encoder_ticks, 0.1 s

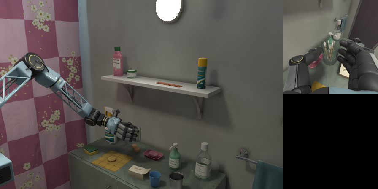R joints -36 65 -35 93 -75 42 -121, 882 -89 222, 48 -83 -29, -87 -50 0, 51, tips 0 -39 176, 30 34 178, 0 36 178, -30 34 178. Torso joints 664. Camera -119 -974 805, 75 62 -25, 64 -77 -1
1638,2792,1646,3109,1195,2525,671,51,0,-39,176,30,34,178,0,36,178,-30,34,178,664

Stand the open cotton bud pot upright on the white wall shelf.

1610,2726,1615,3171,1146,2496,677,37,0,-31,174,30,30,177,0,31,177,-30,29,177,664
